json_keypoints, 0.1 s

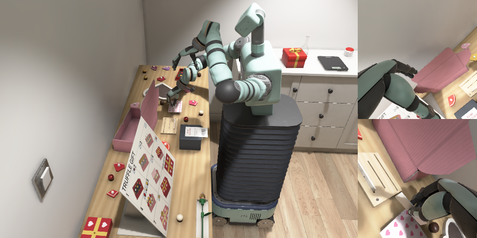R 477 -24 873, 0 2 -100, 97 26 0, 0, tips 13 34 104, 20 46 105, 5 45 105. L 399 202 1233, 0 0 -100, -100 0 0, 81, tips 13 10 103, 18 -89 104, 3 -90 105. Base. Camera 367 1414 1874, 4 -79 -61, -100 -5 0
{"right": {"points": [476.9, -26.3, 993.3, 467.3, -27.0, 873.3, 486.6, -21.8, 873.4], "thumb": [12.6, 34.3, 104.3], "index": [20.1, 45.7, 104.7], "middle": [4.9, 44.8, 105.3]}, "left": {"points": [399.1, 202.7, 1352.8, 348.9, 202.3, 1232.8, 449.5, 202.1, 1232.9], "thumb": [12.7, 10.3, 103.3], "index": [17.8, -89.0, 104.3], "middle": [3.4, -89.5, 105.2]}, "base": [0.0, 0.0, 0.000]}

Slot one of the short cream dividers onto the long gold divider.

{"right": {"points": [471.7, -81.7, 996.8, 462.1, -82.7, 876.8, 480.6, -75.0, 876.9], "thumb": [13.6, 43.2, 101.2], "index": [19.2, 41.8, 103.1], "middle": [4.5, 39.8, 102.3]}, "left": {"points": [399.0, 202.8, 1352.8, 348.8, 202.6, 1232.7, 449.4, 202.4, 1232.8]}, "base": [0.1, 0.0, 0.000]}
